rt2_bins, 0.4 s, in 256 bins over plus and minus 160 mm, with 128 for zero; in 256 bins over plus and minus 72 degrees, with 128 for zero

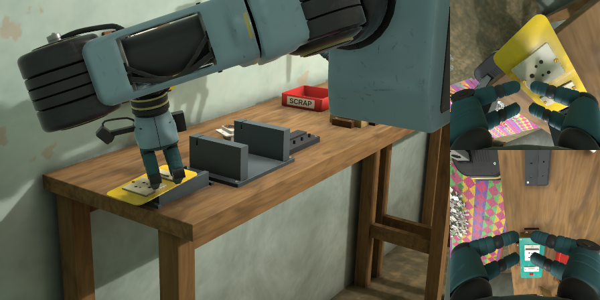R 394 -432 144, 0 0 -100, 100 0 0, 14, tips 19 -15 109, 19 15 109, -19 15 109, -19 -15 110. L 408 132 33, -7 -16 -99, 78 -63 5, 12, tips 19 14 109, 19 -14 109, -19 -14 108, -19 13 108. Base. Camera -313 898 434, 59 -75 -31, -79 -62 0

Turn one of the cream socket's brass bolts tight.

0 128 128 128 128 128 128 224 128 128 128 128 128 128 128 128 128 128 128 128 140 128 128 130 134 212 228 128 128 128 128 128 128 128 128 128 128 128 128 128 128 128
